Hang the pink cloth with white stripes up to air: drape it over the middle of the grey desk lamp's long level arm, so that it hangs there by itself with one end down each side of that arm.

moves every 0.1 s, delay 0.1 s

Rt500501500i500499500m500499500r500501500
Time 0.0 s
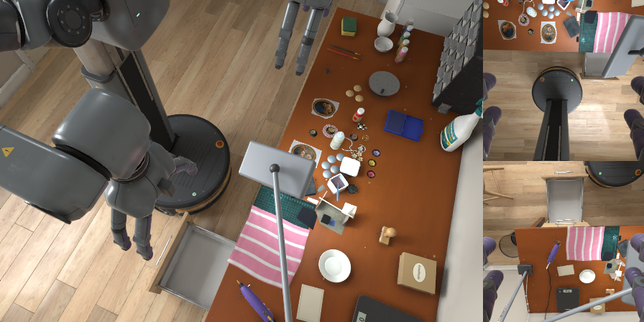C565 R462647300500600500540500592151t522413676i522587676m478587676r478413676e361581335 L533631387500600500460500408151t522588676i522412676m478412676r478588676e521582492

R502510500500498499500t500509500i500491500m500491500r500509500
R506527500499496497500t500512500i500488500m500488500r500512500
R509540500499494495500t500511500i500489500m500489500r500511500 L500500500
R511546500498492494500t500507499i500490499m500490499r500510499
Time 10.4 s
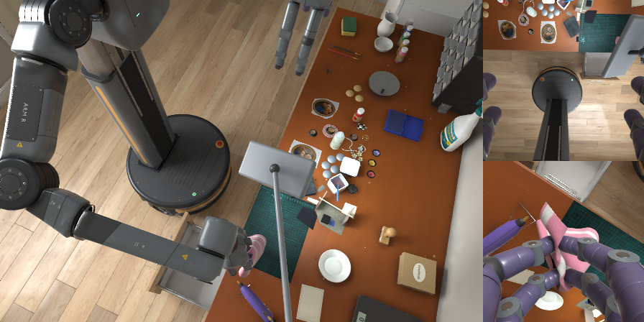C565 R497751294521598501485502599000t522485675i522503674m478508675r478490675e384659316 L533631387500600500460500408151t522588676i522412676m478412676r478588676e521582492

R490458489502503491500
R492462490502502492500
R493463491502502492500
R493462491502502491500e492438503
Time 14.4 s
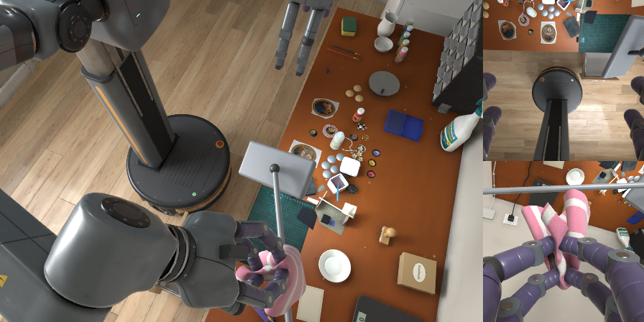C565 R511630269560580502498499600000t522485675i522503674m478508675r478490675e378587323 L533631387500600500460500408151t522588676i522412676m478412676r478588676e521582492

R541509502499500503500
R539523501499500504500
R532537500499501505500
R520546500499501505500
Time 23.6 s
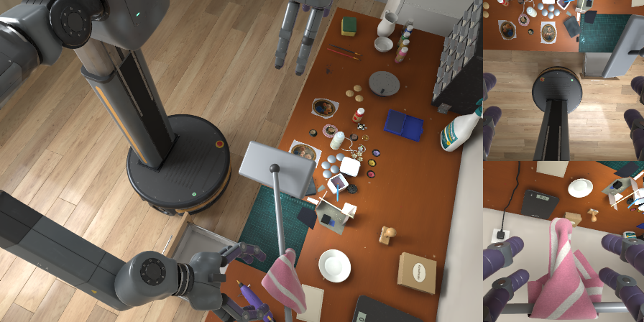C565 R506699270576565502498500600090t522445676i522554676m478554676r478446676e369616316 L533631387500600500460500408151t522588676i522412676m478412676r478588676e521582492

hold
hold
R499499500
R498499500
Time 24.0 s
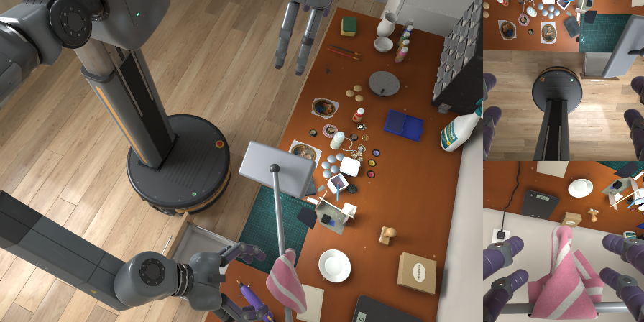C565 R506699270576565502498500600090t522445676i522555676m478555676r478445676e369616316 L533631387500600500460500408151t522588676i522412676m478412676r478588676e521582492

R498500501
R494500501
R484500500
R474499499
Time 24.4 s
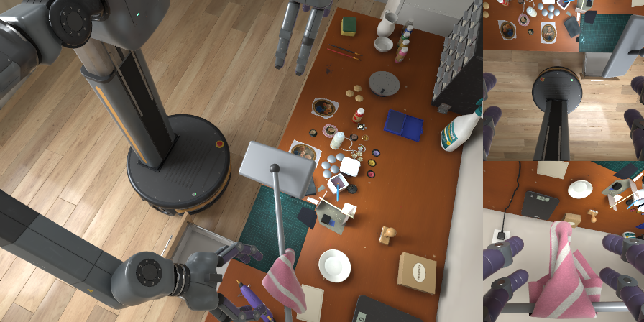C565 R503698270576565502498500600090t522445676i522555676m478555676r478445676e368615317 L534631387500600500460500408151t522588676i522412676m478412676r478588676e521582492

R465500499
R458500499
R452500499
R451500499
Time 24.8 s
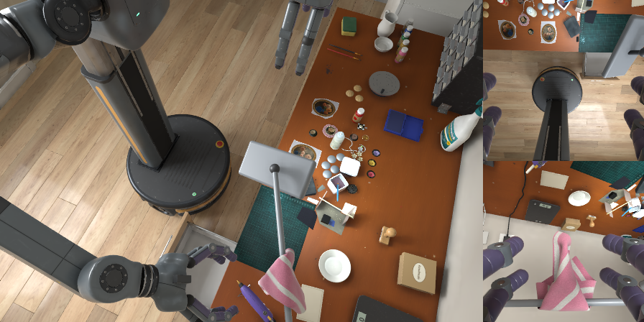C565 R487698269576565502498500600090t522445676i522555676m478555676r478445676e360607322 L533631387500600500460500408151t522588676i522412676m478412676r478588676e521582492

R455500499
R464500500
R482500500
R496501500
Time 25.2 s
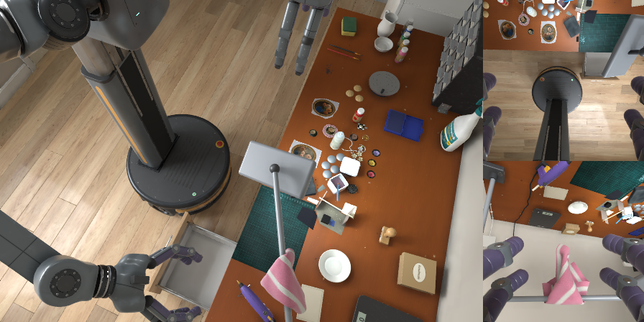C565 R468698269576564501498500600090t522445676i522555676m478555676r478445676e351601330 L533631388500600500460500408151t522588676i522412676m478412676r478588676e521582492

hold
hold
hold
R500499501
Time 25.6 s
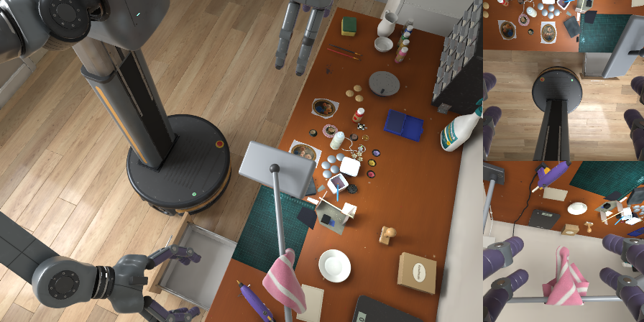C565 R469699269576565502498500600090t522445676i522555676m478555676r478445676e350601331 L534631387500600500460500408151t522588676i522412676m478412676r478588676e521582492

hold
hold
R500500500
hold
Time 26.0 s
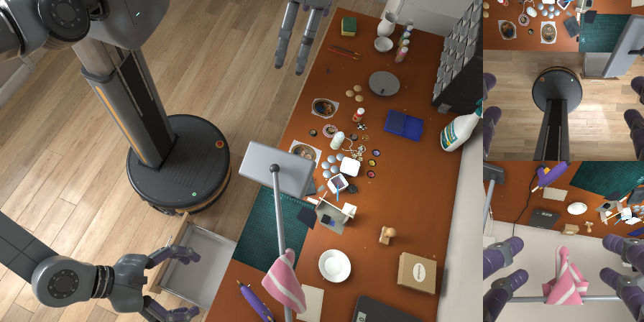C565 R469698269576565502498500600090t522445676i522555676m478555676r478445676e351601331 L533631388500600500460500408151t522588676i522412676m478412676r478588676e521582492

hold
hold
hold
hold
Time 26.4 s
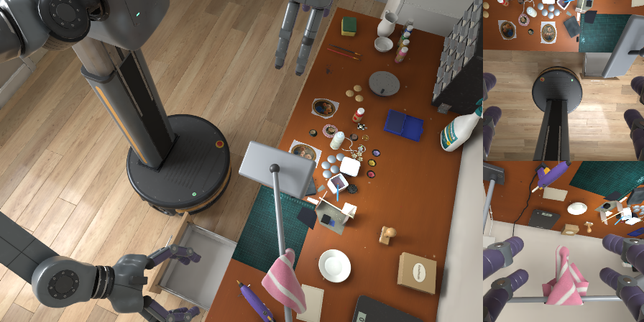C565 R468699269576565502498500600090t522445676i522555676m478555676r478445676e351601331 L533631387500600500460500408151t522588676i522412676m478412676r478588676e521582492

hold
hold
hold
hold
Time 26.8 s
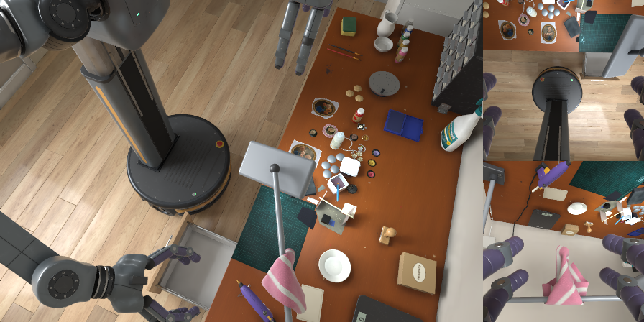C565 R469699269576565502498500600090t522445676i522555676m478555676r478445676e351601331 L533631387500600500460500408151t522588676i522412676m478412676r478588676e521582492

done
